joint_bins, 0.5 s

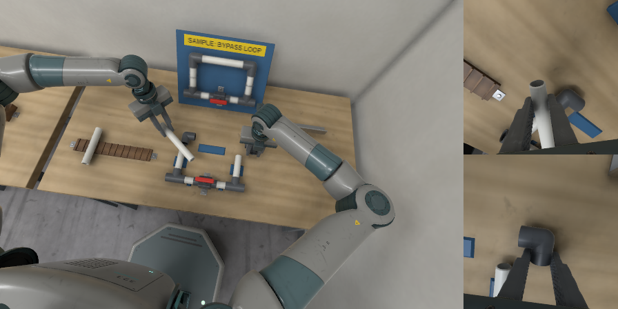R joints 79 48 -86 107 -98 88 -126, 582 -269 19, 0 0 -100, 8 -100 0, 32. L joints 92 30 -97 100 -77 76 -58, 568 71 78, -15 -20 -97, 81 -58 0, 24. Torso joints 658. Base. Camera 232 -206 819, 37 2 -93, 21 -98 6

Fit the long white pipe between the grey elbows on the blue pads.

128 128 128 128 128 128 128 44 129 102 126 118 113 111 217 0 128 128 128 128
